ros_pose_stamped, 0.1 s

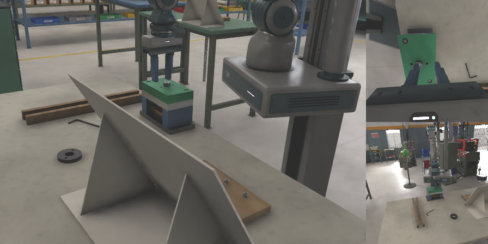R 417 42 970, 0 0 -100, 91 41 0, 36. Base. Camera 620 1087 1294, -23 -89 -40, -97 24 3
pose: {position: {x: 0.4172, y: 0.0418, z: 0.9699}, orientation: {x: 0.543, y: 0.840, z: 0.000, w: 0.001}}
gripper: {position: 0.0356}
base: {forward: 0.0000, left: 0.0000, turn_left: 0.000}

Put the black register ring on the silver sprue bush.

pose: {position: {x: 0.4600, y: 0.0699, z: 0.9707}, orientation: {x: 0.496, y: 0.868, z: 0.000, w: 0.001}}
base: {forward: -0.0001, left: 0.0000, turn_left: 0.000}
